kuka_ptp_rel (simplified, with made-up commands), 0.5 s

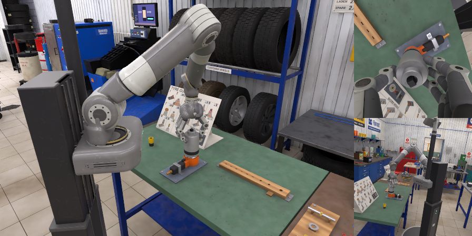R joints 5 49 59 121 -75 56 -109, 387 312 168, -1 0 -100, -100 -9 1, 68, tips 0 -49 175, 30 32 178, 0 43 178, -30 31 178. Torso joints 919. Base. Camera 229 -784 752, 8 91 -40, 100 -9 -2

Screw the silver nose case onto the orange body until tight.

PTP_REL {A1 -0.30, A2 0.20, A3 -0.35, A4 0.02, A5 -0.23, A6 -0.29, A7 0.38}
GRIP(53.7)
